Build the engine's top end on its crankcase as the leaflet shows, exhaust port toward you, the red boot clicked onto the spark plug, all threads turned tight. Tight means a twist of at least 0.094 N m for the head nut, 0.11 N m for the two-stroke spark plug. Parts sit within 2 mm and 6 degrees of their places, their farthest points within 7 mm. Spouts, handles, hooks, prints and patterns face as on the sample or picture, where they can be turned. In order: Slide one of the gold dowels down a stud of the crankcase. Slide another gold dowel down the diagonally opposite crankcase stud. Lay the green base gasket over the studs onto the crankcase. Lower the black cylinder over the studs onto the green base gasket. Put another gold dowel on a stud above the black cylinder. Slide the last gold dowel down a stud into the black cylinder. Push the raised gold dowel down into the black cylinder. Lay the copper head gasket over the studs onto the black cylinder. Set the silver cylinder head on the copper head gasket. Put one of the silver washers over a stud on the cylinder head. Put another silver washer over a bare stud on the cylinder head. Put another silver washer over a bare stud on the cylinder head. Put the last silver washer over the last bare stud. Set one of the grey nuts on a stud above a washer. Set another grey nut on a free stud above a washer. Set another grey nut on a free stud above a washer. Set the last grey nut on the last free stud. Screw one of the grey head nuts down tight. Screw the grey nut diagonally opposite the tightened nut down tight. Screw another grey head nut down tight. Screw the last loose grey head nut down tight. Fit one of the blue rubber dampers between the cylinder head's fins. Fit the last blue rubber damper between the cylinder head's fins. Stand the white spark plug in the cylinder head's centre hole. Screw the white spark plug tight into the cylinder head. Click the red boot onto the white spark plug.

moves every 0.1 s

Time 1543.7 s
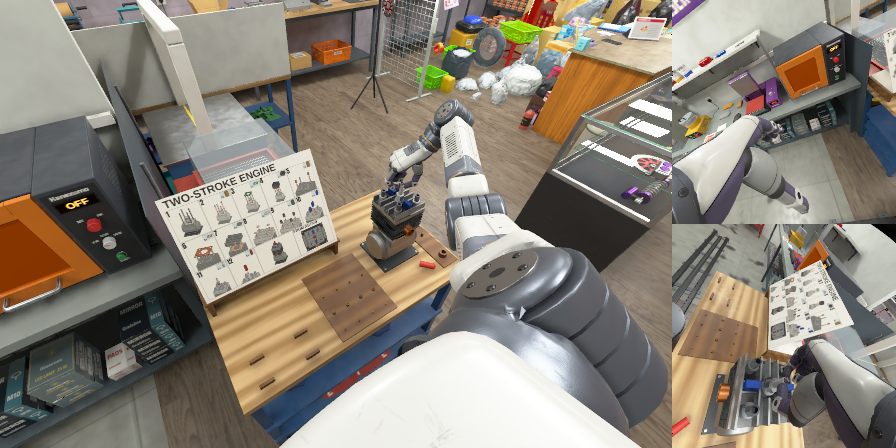C546 R543638413500600500401500487002t518534607i519558608m507544574r490540566l479539560e559596341 L355577210512598512570500429096t515512623i521394624m504394625r487393622l472396602e401585136 E456547

R500500500500514500500i500495500
R500500501500527499500t501505497i501495497l500500499
R501501500500542499500t503519489i504485488m500500497r500500498l500500498e499540470
R502500500500552500500t504529480i506477479r500500497l500500497
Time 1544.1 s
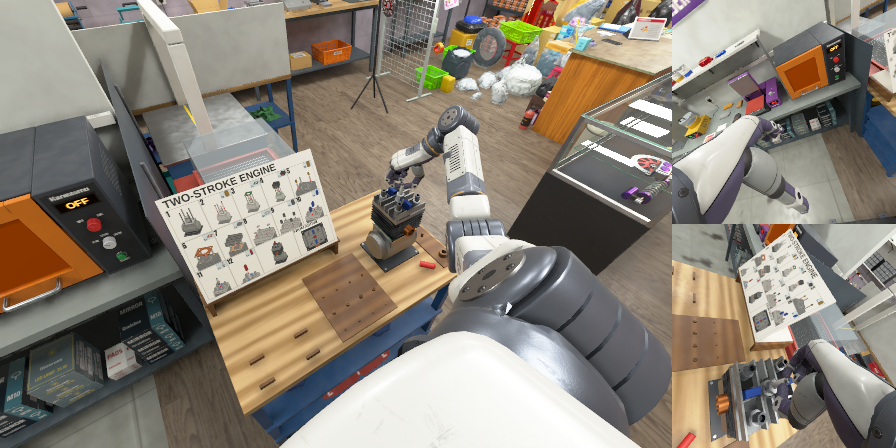C547 R544638413501600500403501526000t518534606i519555608m507544573r490540565l479539559e560605335 L355577210512598512570500429096t515512623i521394624m504394625r487393622l472396602e401585136 E456547

R502500499500558500500t505531477i507475477m500500497r500500497
R501500499500559500500t505532476i507473475m500500497r500500497l501500497e479538464
R501500499500559500500m500500497r500500497
R500500499500557500500i508471474m500500497r500500497l501501498
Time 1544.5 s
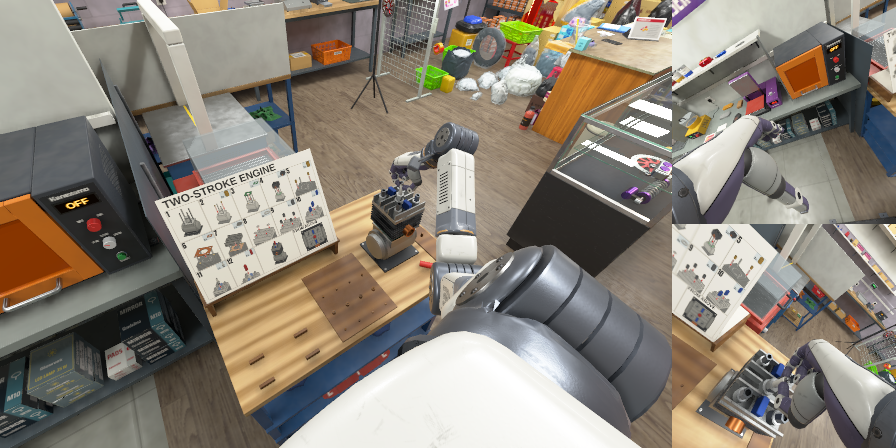C546 R544638413500600500449500586000t517537606i519557608m507544569r491540561l479539555e553620321 L355577210512598512571500429096t515512623i521394624m504394625r487393622l472396602e401585136 E456547

R500500500500545499500i508470473m500500497r500500497l500500498
R499500500500531499500e476510492
R499500501500522499500t506528475m500500497r500501497l500500498
R499500501500519500500
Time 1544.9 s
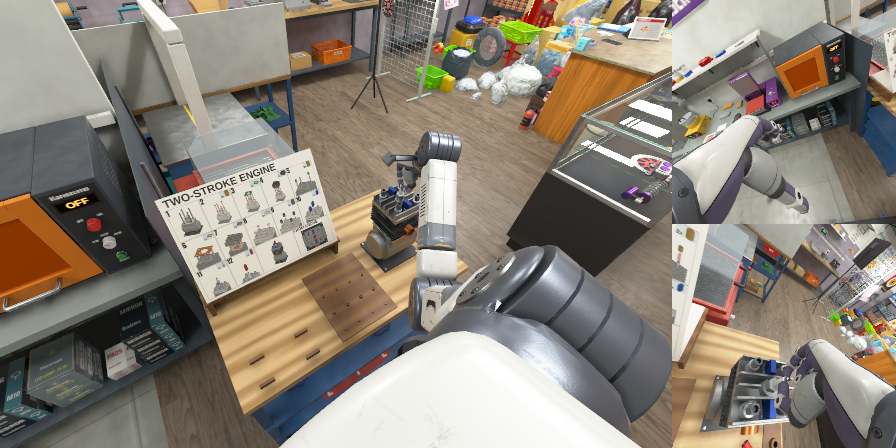C546 R545638413500600500485500599000t517537606i518558608m507544566r491540558l479539553e544625316 L355577210512598512570500429096t515512623i521394624m504394625r487393622l472396602e401585136 E456547

R499500501499519499500
R499500501499521499500m500501498r499501499l500501499
R499500500499533500500
R499501500499547500500
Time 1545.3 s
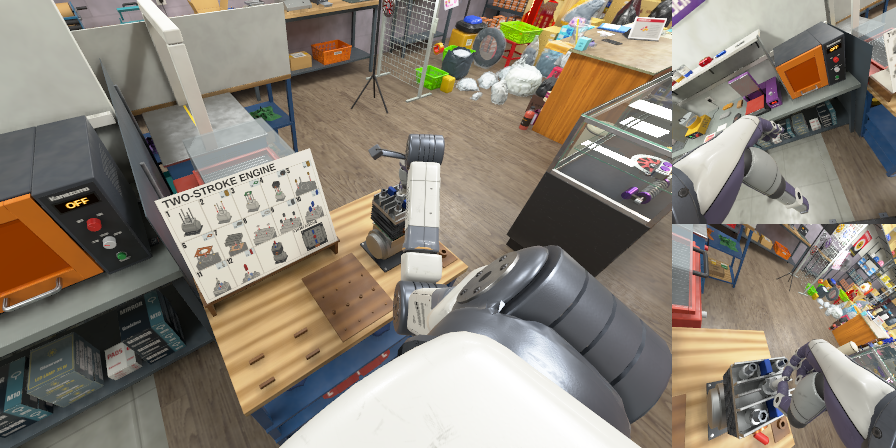C546 R545638412500600501524500597000t518537606i518558608m507545563r490541557l479541552e537626315 L355577210512598512571500429096t515512623i521394624m504394625r487393622l472396602e401585136 E456547

R498501500499556500500r500502499l500501499
R498500500499559499500
R498500500499559499500
R498500501499559500500
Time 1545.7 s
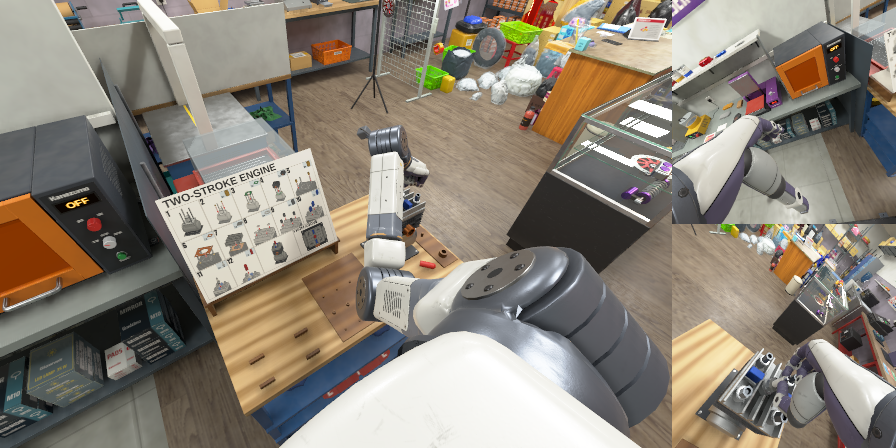C546 R545638412500600501585500553000t519537606i518558608m507545563r490543556l478542551e521622320 L355577210512598512570500429096t515512623i521394624m504394625r487393622l472396602e401585136 E456547

R498500501499559500500
R498500501499557500500
R499500501499551500500
R500500501499541500500e491462531
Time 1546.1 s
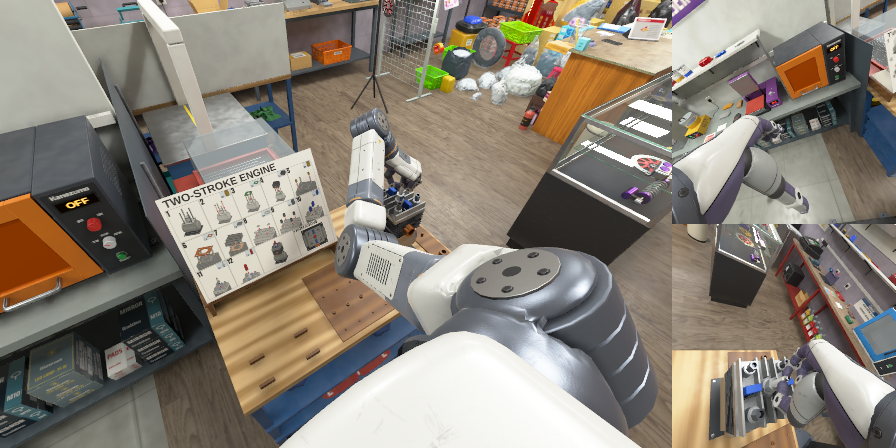C546 R544638412501600501599499485000t519537606i518558608m507545563r490543556l478542551e512608332 L355577210512598512570500429096t515512623i521394624m504394625r487393622l472396602e401585136 E456547

R500500501499524500500
hold
R500500500499502501500
hold
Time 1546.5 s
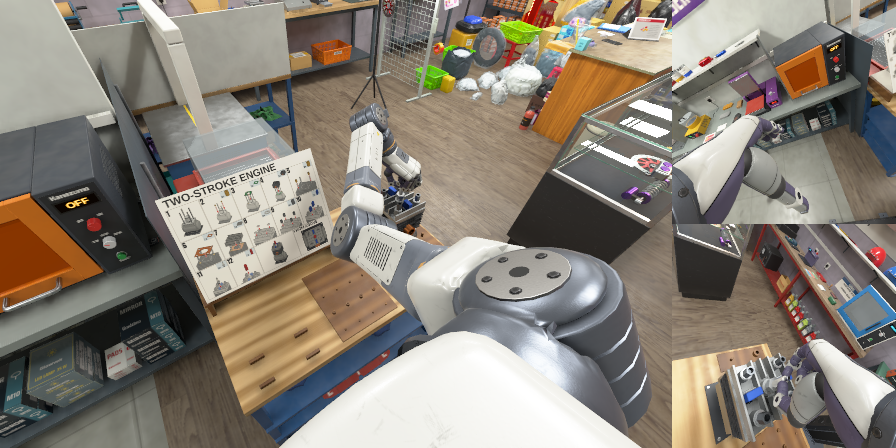C546 R544638412501600500595499470000t519537606i518558608m507545563r490543556l478542551e511602337 L355577210512598512570500429096t515512623i521394624m504394625r487393622l472396602e401585136 E456547

hold
Rt501516489i504482488
R501500501500496501500t499500500i500499500
R501500501500485501500t500498500i500502500
R501500501500472501500t500496500i499505500
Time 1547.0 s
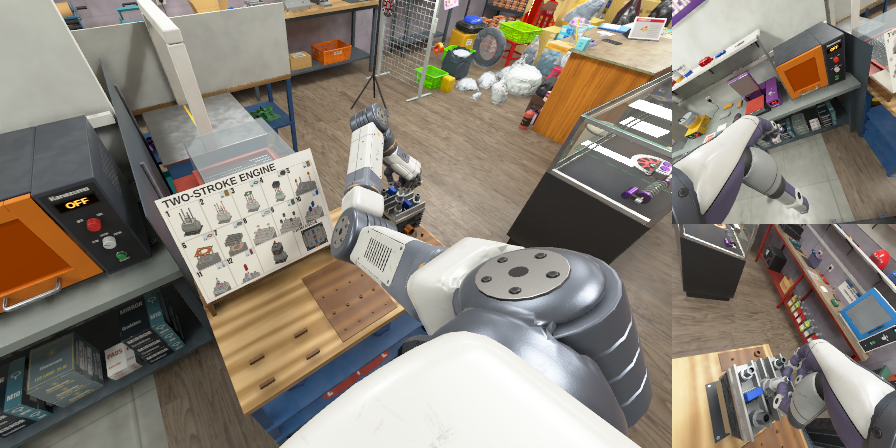C546 R544638412500600500597500476001t518535607i518558609m507545563r490543556l478542551e510604336 L355577210512598512570500429096t515512623i521394624m504394625r487393622l472396602e401585136 E456547

R501500500499458500500t500495499i499506499m500499503r500499502l500499501
R501500500500448500500t500495500m500499506r500497503l501497503
R501500500500442500500t499498500i500501500m500500506r500498506l501498505
R501500501500441500500m500500506r500499504e528533469
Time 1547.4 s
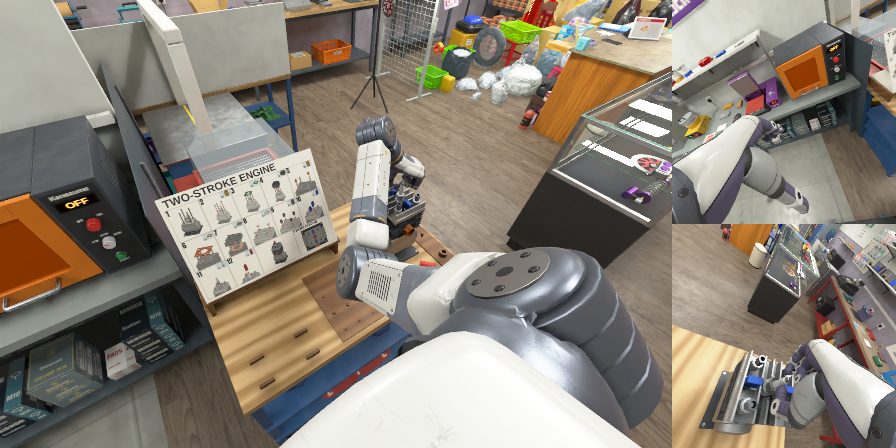C547 R544638412500600500596500529008t518530606i518564608m507544567r490541558l479539553e513616324 L355577210512598512570500429096t515512623i521394624m504394625r487393622l472396602e401584136 E456547

R502500501500441500500i500499500m499500505l500500502e542528475
R501500501500441500500m499500504r500500502l500500503
R501500502500441501500
R500500502500441501500r500500502l500500503
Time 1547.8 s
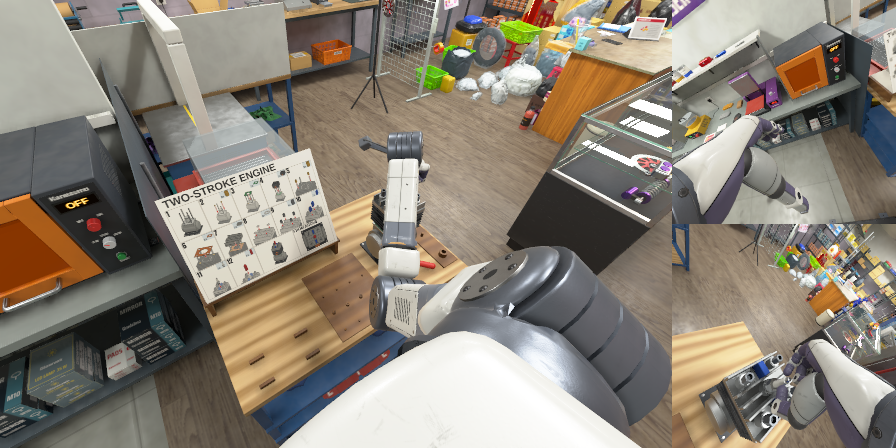C546 R544638412501600499539501592008t518531606i518563608m506544573r490540563l479539558e529625316 L355577210512598512570500429096t515512623i521394624m504394625r487393622l472396602e401585136 E456547

R500500502500441501500m500500501r500500502
R500500501500441501500r500500502
R500500501500440501500r500500502
R500500501500440501500
